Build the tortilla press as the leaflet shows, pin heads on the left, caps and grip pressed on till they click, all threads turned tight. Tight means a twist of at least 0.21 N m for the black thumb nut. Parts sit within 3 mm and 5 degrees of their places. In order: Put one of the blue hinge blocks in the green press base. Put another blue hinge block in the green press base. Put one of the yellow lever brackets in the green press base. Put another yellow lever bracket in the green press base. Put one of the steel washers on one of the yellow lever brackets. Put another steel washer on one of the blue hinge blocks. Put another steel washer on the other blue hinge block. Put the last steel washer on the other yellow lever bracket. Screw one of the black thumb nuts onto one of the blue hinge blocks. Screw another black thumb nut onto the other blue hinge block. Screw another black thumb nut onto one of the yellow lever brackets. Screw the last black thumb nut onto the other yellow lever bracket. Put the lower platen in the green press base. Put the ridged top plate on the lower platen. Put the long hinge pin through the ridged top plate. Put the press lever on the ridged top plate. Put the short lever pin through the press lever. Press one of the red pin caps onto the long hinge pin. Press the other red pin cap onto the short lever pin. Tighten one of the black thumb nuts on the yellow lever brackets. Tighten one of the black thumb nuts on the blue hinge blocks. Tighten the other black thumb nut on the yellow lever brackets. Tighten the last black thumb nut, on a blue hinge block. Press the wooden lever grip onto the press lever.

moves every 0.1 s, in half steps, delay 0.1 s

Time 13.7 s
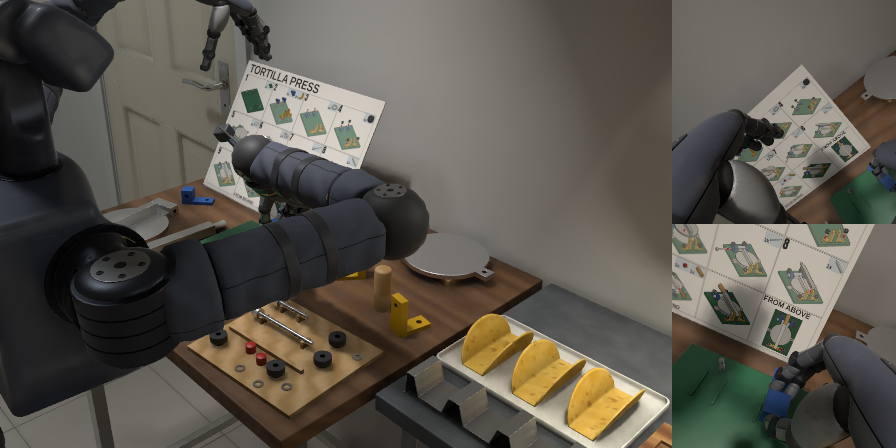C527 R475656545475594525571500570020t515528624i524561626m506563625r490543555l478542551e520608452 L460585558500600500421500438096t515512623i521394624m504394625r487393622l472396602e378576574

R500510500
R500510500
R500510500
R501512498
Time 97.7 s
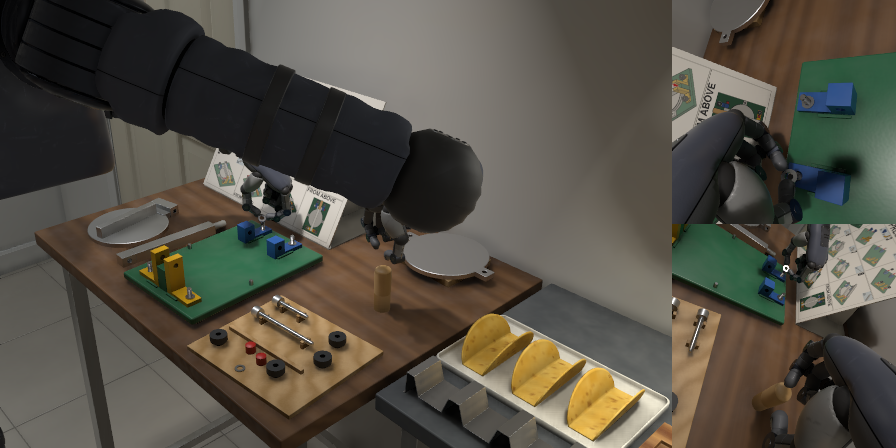C527 R521646497500600500455500589014t518526607i518567608m506544574r490540566l478539559e525572402 L467666569475597502404475508003t518467607i519442608m507455563r490457556l478458551e379599562

L506502502495498503500
L505502504495498503500
hold
L500500500498500499500
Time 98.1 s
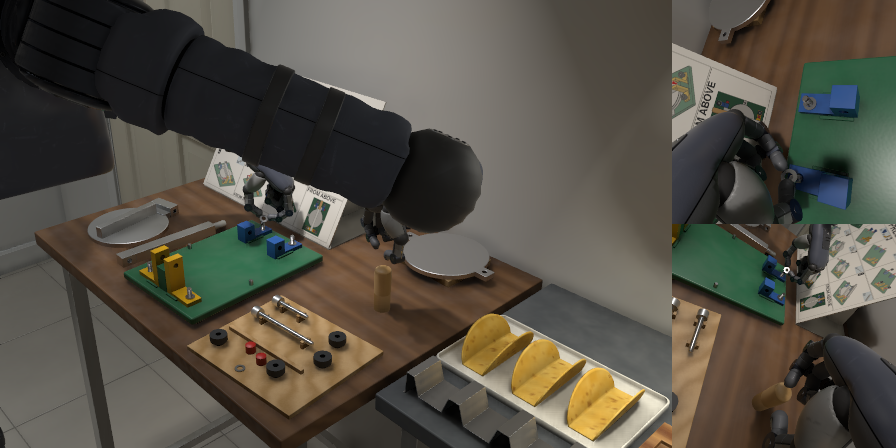C527 R521645497500600500455500589014t518526607i518567608m506544574r490540566l478539559e525572402 L468667569473596498404474508003t518467607i519442608m507455563r490457556l478458551e381599562

hold
hold
L498504499
L498506499
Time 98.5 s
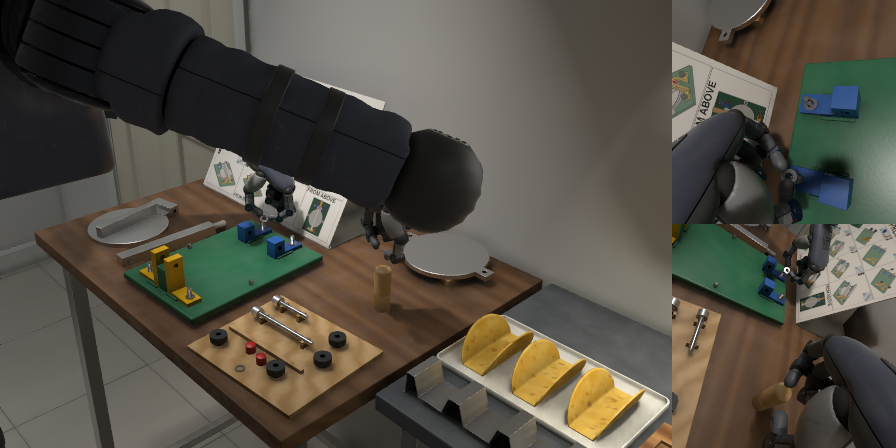C527 R521645497500600500455500589014t518526607i518567608m506544574r490540566l479539559e525572402 L468667569474596498404474508003t518467607i519442608m507455563r490457556l478458551e381599562

L498506499
L498504499
L496504499
L496502501
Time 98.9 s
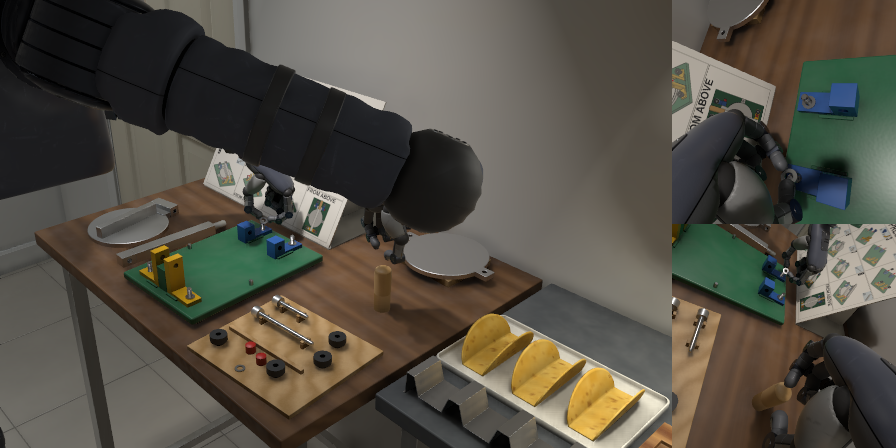C527 R521646497500600500455500589014t518526607i518567608m506544574r490540566l478539559e525572402 L468668569474596498404474508003t518467607i519442608m507455563r490457556l478458551e381599561

hold
L497500501
L500502500
L500504500
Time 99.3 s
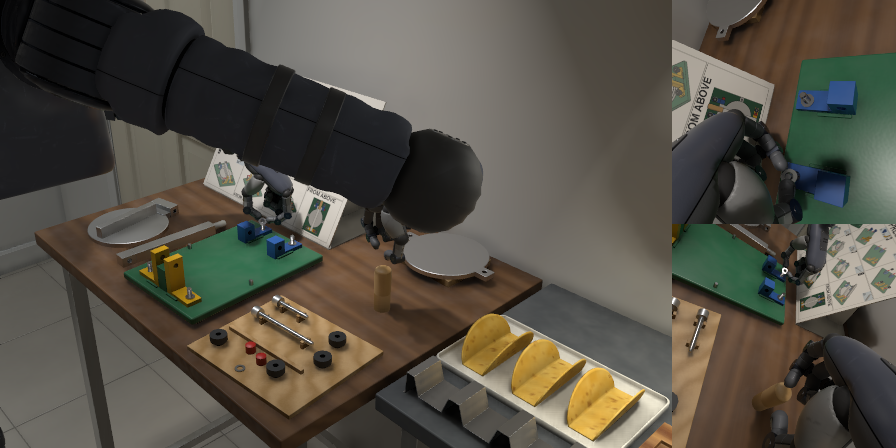C527 R521646497500600500455500589014t518526607i518567608m506544574r490540566l478539559e525572402 L467668569474596498404474508003t518467607i519442608m507455563r490457556l478458551e380599561

hold
hold
L498504499499500491500
L498506499500500481500
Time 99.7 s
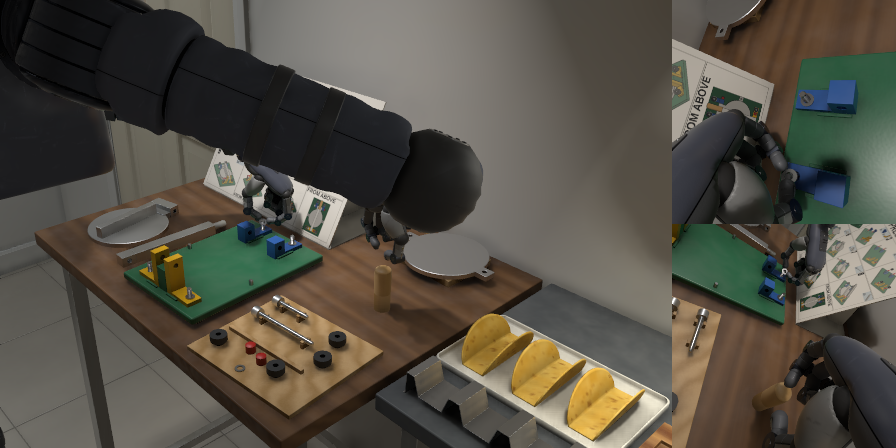C527 R521645497500600500455500589014t518526607i518567608m506544574r490540566l478539559e525572402 L467669569474596498404474508003t518467607i519442608m507455563r490457556l478458551e380599561

L496508499502500475500
L496508499502500473500
L496508499504500476500
L498508499503500478500
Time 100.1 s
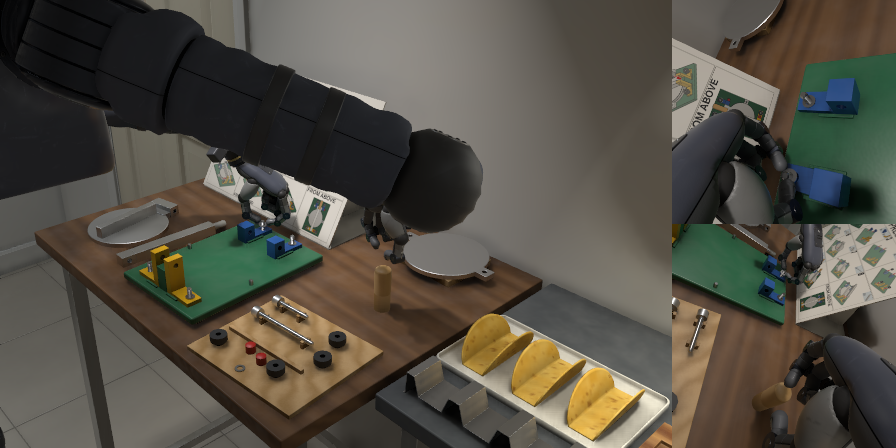C527 R521645497500600500455500589014t518526607i518567608m506544574r490540566l479539559e525572402 L467670569490599498401490508003t518467607i519442608m507455563r490457556l478458551e373601560

L498508499
L498506499499500496500
hold
hold
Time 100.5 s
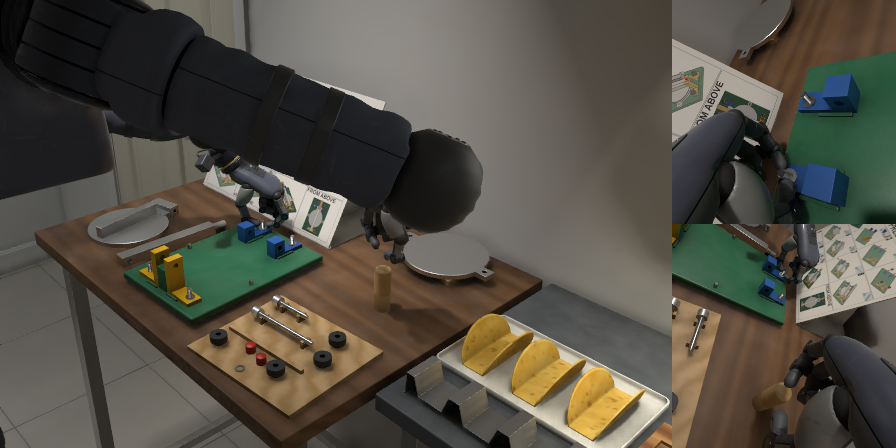C527 R521645497500600500455500589014t518526607i518567608m506544574r490540566l478539559e525572402 L467672569500600499400500508003t518467607i519442608m507455563r490457556l478458551e369602558

Lt500495497i500505497
Lt500498499i500502499
Lt500501500i500499500
Lt500503500i500498500
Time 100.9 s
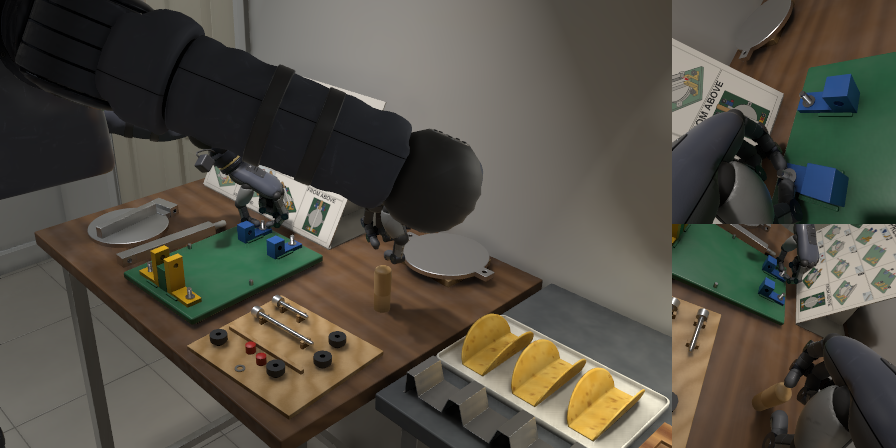C527 R521645497500600500455500589014t518526607i518567608m506544574r490540566l478539559e525572402 L467672569500600499400500508003t518467607i518442608m507455563r490457556l478458551e369602558

Lt500504500i500496500
L501494498t500507501i499491500m500501503r500501502l501501502
L501474485t499504500m500501506r500502504l500501503
L500456466500504500500m500500507r500502507l501503504
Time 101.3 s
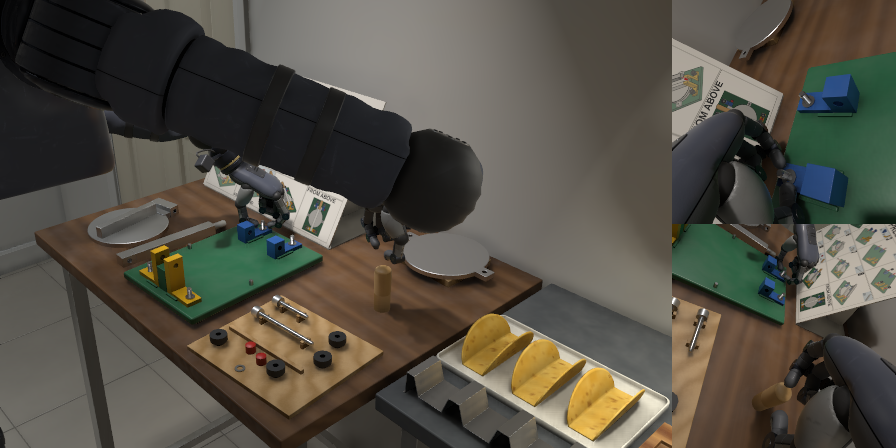C527 R521645497500600500455500589014t518526607i518567608m506544574r490540566l478539559e525572402 L467672569500600499400500508009t518471607i518438608m507455563r490457557l478459551e369602558

L500452435500512500500m500500506l501501505
L499458405500518500500m500500505
L500470389500522500500m500501504r500500502l500500503
L502478383500522500500r500500502
